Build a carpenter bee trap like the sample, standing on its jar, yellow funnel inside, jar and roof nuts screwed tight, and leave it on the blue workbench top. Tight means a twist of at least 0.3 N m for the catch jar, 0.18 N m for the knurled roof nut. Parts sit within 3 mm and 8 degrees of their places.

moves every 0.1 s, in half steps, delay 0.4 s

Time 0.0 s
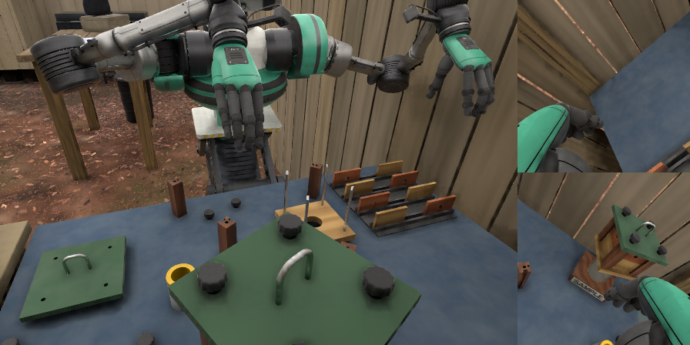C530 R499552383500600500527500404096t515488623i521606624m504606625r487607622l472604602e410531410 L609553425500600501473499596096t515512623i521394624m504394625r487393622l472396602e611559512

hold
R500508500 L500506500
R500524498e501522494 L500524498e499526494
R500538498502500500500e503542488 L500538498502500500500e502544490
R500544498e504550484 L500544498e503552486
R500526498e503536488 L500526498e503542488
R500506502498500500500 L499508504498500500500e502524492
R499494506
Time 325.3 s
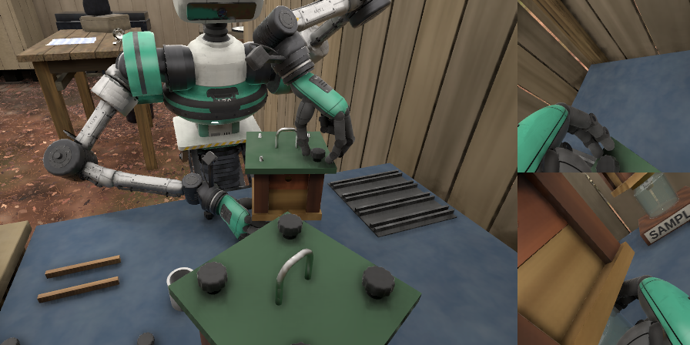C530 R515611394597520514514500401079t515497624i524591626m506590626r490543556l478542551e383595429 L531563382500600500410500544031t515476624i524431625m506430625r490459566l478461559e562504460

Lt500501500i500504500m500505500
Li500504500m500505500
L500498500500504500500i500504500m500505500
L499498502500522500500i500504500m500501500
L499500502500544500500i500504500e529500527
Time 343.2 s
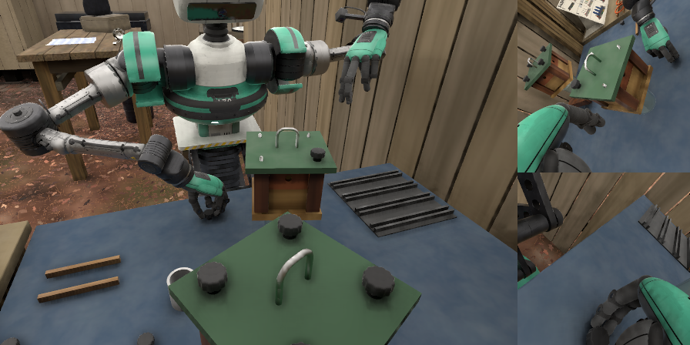C530 R472621412500600500588500547020t515528624i524563625m507563625r490541558l479540553e372570421 L561553440511599491564500577096t515512623i524394624m506394625r490460566l479461560e593542533

Le480460521
Le475452523
Le472446522
R500494500 L499502497499500502500e471446518
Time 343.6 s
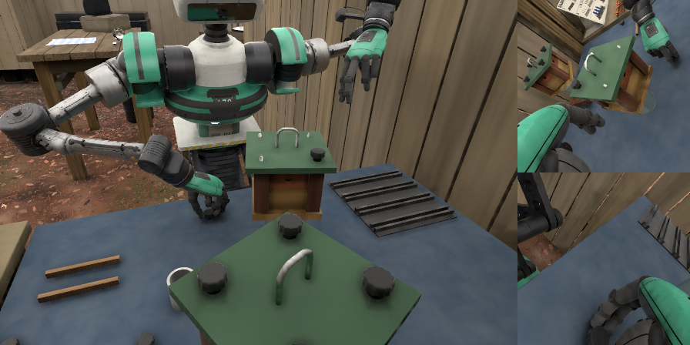C530 R472621411500600500588500547019t515528624i524563625m506563625r490542557l478541551e372570421 L561552440511599491563500577096t515512623i524394624m506394625r490460566l479461560e591537536

R500474500 L497516489504492512500e487466502
R502448501 L495532477509484522500e506490483
R502424501 L495548465514476532500e519504468
R500408500 L495558458518470540500
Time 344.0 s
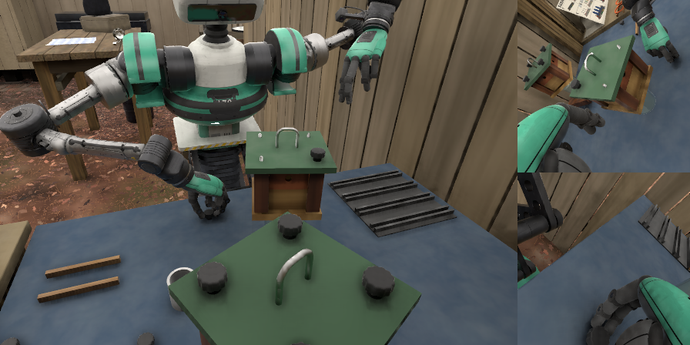C530 R472621411500600500588500547019t515528624i524563625m506563624r489542556l478542551e372570421 L561553440511599491563500577096t515512623i524394624m506394625r490460566l479461560e586528540

R500400500 L492564455519466544500
R500396500 L489566456518466546500
R501394503e513468481 L491566457518466546500
R499394502e515466480 L491566457519466544500
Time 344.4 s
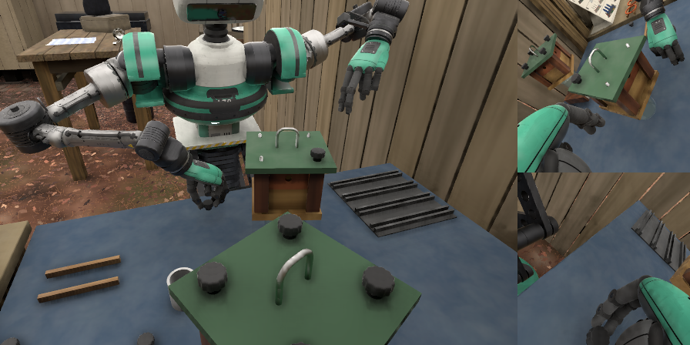C530 R472611411500600500588500547019t515528624i524563625m506563624r489542556l478542551e372567420 L560559436497600499555503584096t515512623i524394624m506394625r490460566l479461560e586523537

R500396500e522468478 L491568457512468546500
R503396499e527470475 L491570457505468548500
R513398500500498500500e540468469 L491570459501466549500
R522406499500492500500e552468465 L490572461497466547500
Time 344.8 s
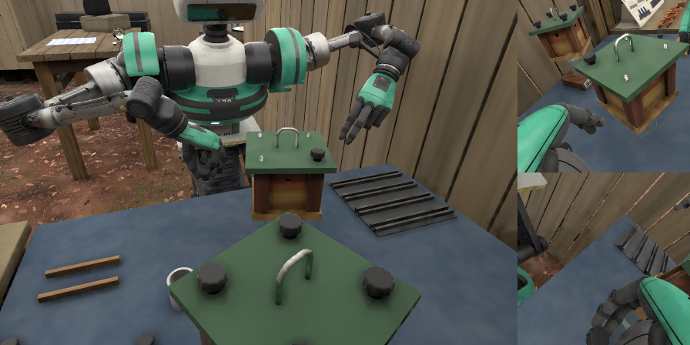C530 R472589412500600500588500547019t515528624i524563625m506563624r489542556l478542551e374561416 L556573427463592509531503595096t515512623i524394624m506394625r490460566l479461560e592530528

R530430498500472500500 L490572461495466547500
R537458498500454500500 L489568463495466547500
R537482496502452501500 L487558468497470541500
R535492497500458500500t501511497i498493498m500496499r500501500 L483546475497476533500
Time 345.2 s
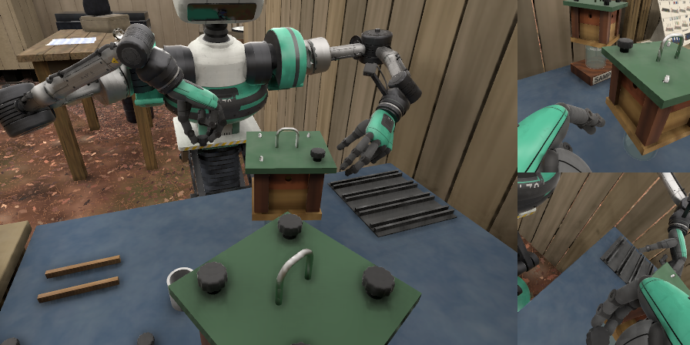C530 R473566411500600500588500547019t515528624i524563625m506563624r489542556l478542551e379554411 L553587418432573502507503600096t515512623i524394624m506394625r490460566l479461560e596541524

R532496498500462500500 L482538479497480528500
R537498498500458500500 L475536479499484523500e482590504
R546498496500450500500 L466536476499488516500e477590499
R554500495500444500500e592476491 L454530474e480572489
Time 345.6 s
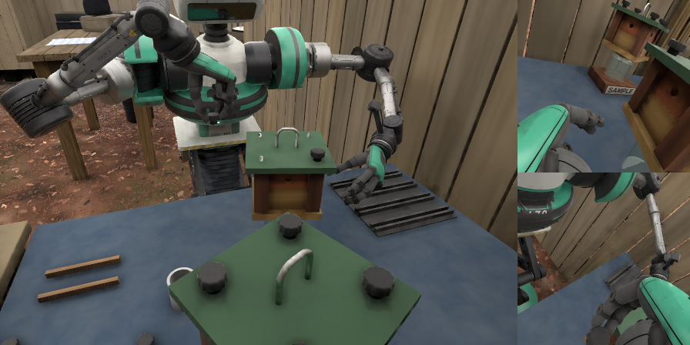C530 R480556411500600500572500569019t515528624i524563625m506563624r489542556l478542551e395551403 L550600409413546483482503598096t515512623i524394624m506394625r490460566l479461560e597553521

R561500495498442499500e589452498 L445524475e484554480
R559500494498444499500e583442505 L446518480500498500500e488540479
R552500496498448499500e578444512 L452514486e492528480
R539510498498460499500e555460512 L469508492
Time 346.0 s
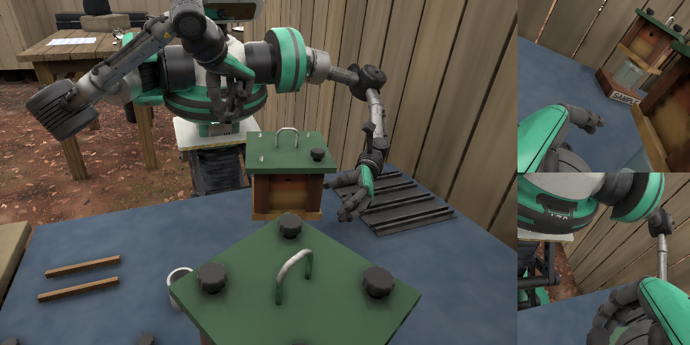C530 R488555410500600501546500589019t515528624i523563625m506563625r490543556l478542551e411550399 L544608404409531472470500595096t515512623i524394624m506394625r490460566l479461560e593571521

R524518498498476499500e531476508
R511516499500490500500e511488504
hold
R500500500499500497500
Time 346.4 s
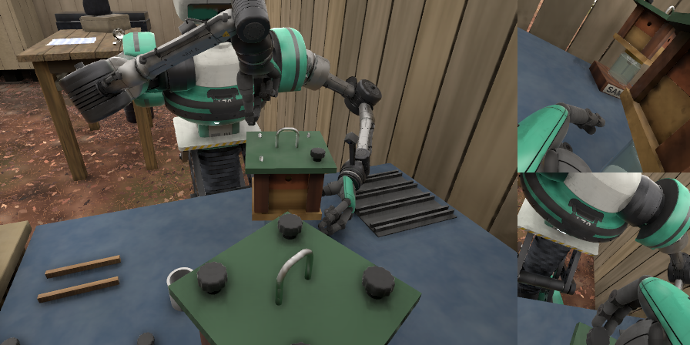C530 R501556408500600500506500600019t515528624i523563625m506563625r490543556l478542551e429540399 L533612400409530471469500595096t515512623i524394624m506394625r490460566l479461560e590580516

hold
R498498499500500500500
hold
hold
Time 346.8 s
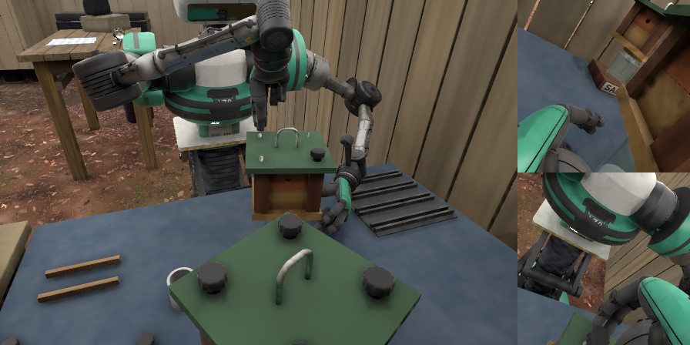C530 R504558408499600500495500600019t515528624i523563625m506563625r490543556l478542551e433536401 L531612399409530470469500595096t515512623i524394624m506394625r490460566l479461560e591580515

Rt500511497
hold
hold
hold
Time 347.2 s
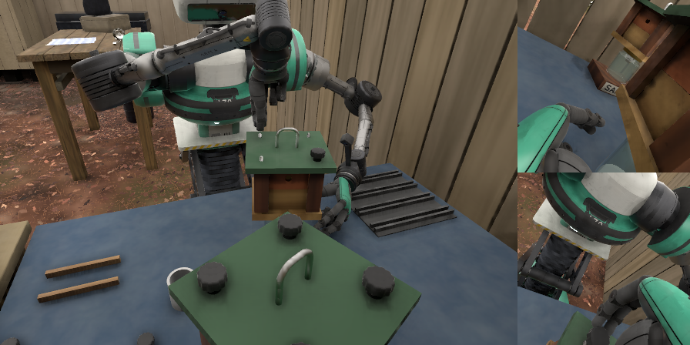C530 R504558408500600500495500600019t515528624i523563625m506563625r490543556l478542551e433536401 L532612399409530470469500595096t515512623i524394624m506394625r490460566l479461560e591580515

hold
hold
hold
hold
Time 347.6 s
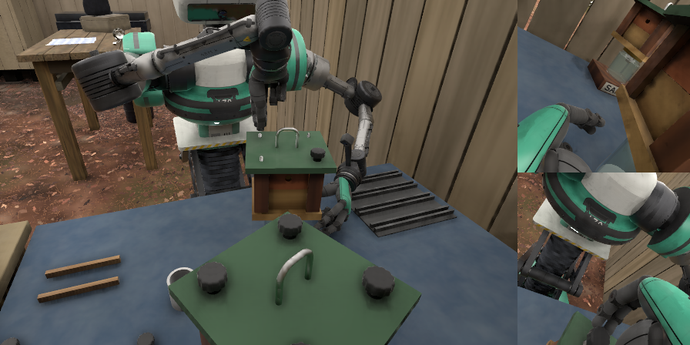C530 R504558408500600500495500600019t514529624i523563625m506563625r490543556l478542551e433536401 L532612399409530470469500595096t515512623i524394624m506394625r490460566l479461560e591580515

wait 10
L482500496
L465500490
R500500500 L456498487
L456498487
L461498489
L469498492
L482498496
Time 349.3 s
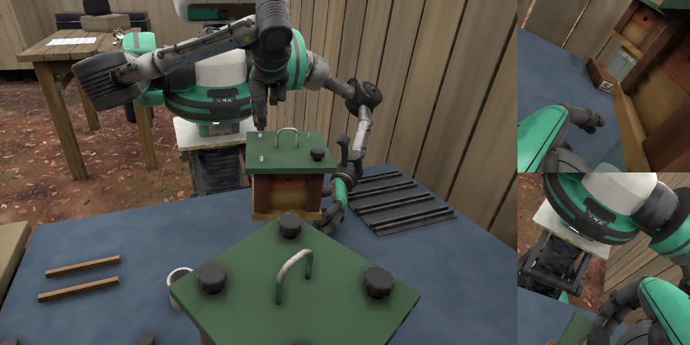C530 R504558408500600500495500600019t514528624i523563625m506563625r490543556l478542551e433536401 L528613398409530471469500595096t515512623i524394624m506394625r490460566l479461560e591581513

hold
hold
hold
hold
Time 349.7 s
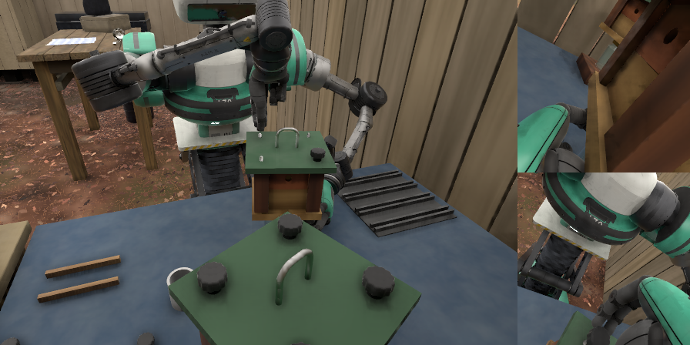C530 R504558408500600500495500600019t514528624i523563625m506563625r490543556l478542551e433536401 L520612396409530470469500595096t515512623i524394624m506394625r490460566l479461560e592579506

hold
Lt500491502i500508501m500504500
Lt500490501m500505500
Rt502511498m500495498 Li500507500m500505500
Lt500495500i500505500m500505500
Lt500501500i500506500m500505500
Li500506500m500505500
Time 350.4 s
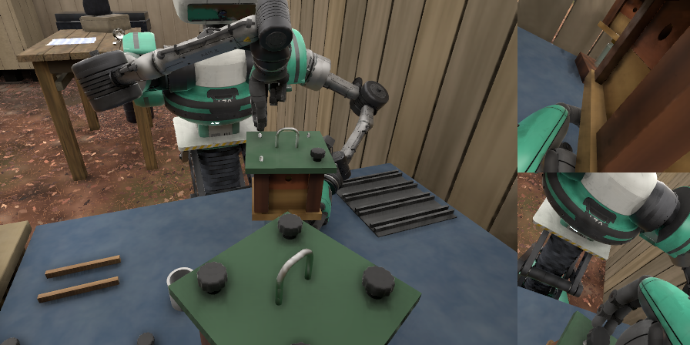C530 R504558408500600500495500600019t514528624i523563625m506563625r490543556l478542551e433536401 L519612396409530470469500595096t515511623i524397625m506395625r490460566l479461560e592578506

Li500501500m500505500
Lm500505500
Lm500505500
Lm500505500
